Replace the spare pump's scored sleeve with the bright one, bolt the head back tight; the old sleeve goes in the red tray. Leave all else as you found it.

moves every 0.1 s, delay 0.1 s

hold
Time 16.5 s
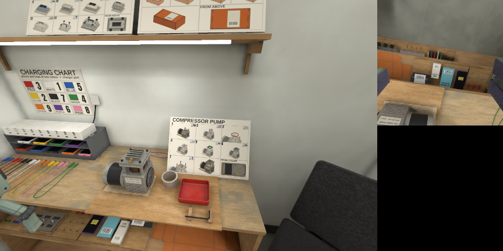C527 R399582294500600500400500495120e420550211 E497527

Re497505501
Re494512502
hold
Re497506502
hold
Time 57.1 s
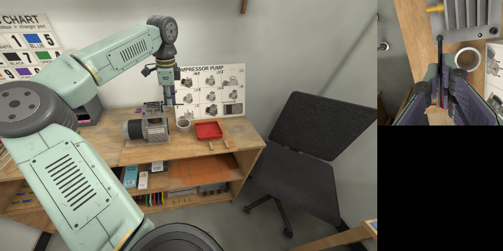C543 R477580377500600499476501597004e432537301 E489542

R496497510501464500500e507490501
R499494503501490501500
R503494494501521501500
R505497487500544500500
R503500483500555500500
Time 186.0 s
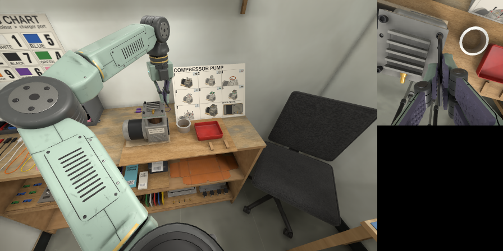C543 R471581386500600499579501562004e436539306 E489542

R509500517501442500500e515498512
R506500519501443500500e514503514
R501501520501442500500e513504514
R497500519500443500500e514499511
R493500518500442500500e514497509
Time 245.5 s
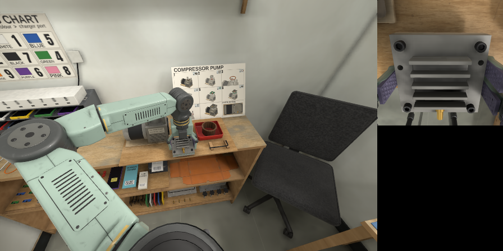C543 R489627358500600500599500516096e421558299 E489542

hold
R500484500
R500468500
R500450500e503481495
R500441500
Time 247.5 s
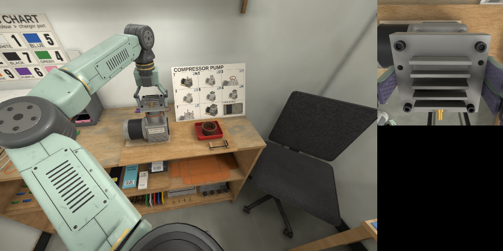C543 R457586382500600500599500515096e426546300 E489542

R500510500
R500511500
R500508499
R500507499
R500507500
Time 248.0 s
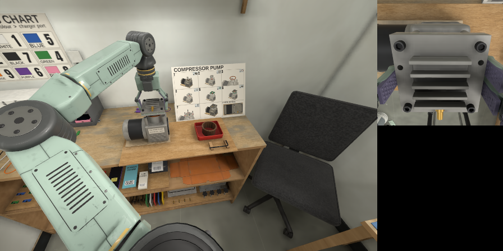C543 R457591382500600500599500515096e425548300 E489542

R500507500
R500505500
R500503500
hold
R500500500500500500500
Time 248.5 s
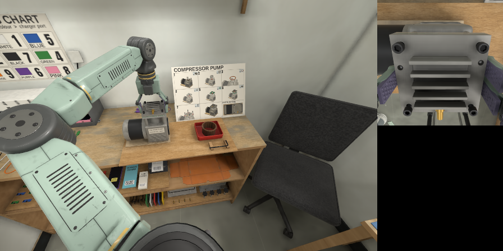C543 R457594382500600500599500515096e424549300 E489542

hold
R500498500
hold
hold
hold
R500500500500500500518
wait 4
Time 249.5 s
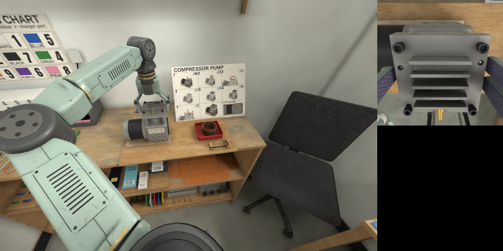C543 R457594382500600500599500515114e424549300 E489542

hold
R500499500
R500490500
R501478500500500500460
R510468498500505500460
R521463494500512500460
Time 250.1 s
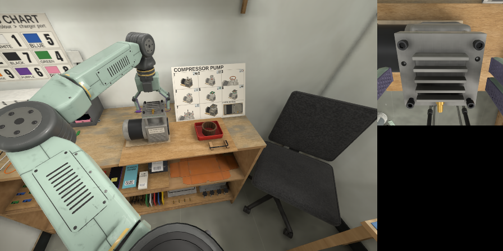C543 R459585382500600500599500513109e427546300 E489542

R536473490500521500460
R550488486500529500460
R558498485500534500460
R558500485500534500460
R558500484499534500460
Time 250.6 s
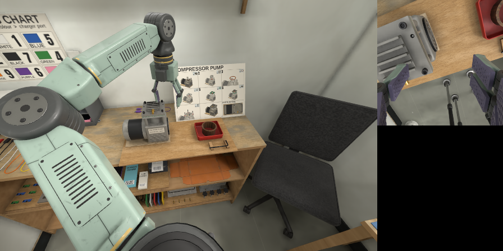C543 R482578376500600501594500467071e433543306 E489542

R557500484499534500460
R557501484500533500467
R558501484500534499500
R558502484500534499500
R557506484500533499500
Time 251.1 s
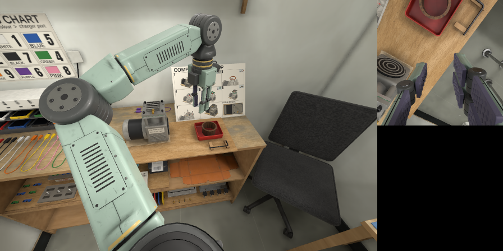C543 R516579367500600500551500414024e445544317 E489542

R549516487500528500500
R539528489500523500500
R525538493499515499500
R513544497500508499500
R504546499
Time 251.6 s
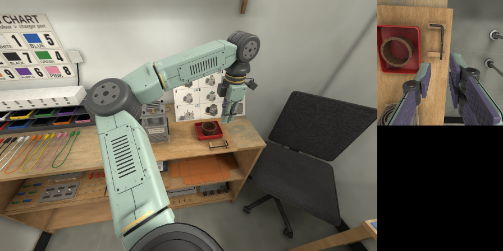C543 R534592362500600500517500401024e453552325 E489542

R501548499
R500546500e494526504
R500547500
R500539500
R500528500
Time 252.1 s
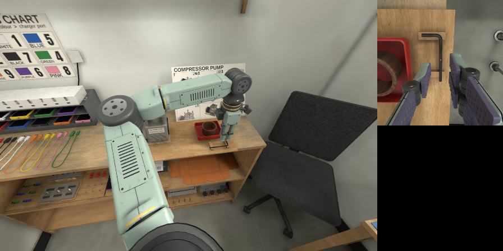C543 R534619362500600500516500401024e451564327 E489542

R500517500
R500508500
hold
hold
R500507500
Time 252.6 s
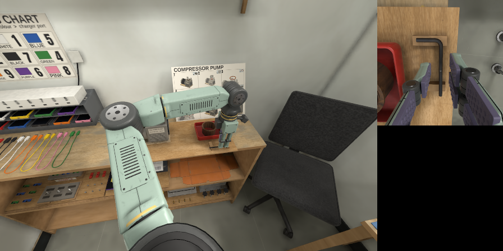C543 R534623362500600501516501401024e451566328 E489542

R499514500499500500500
R499516499
R500514500500500500476
R500508500
R500503500
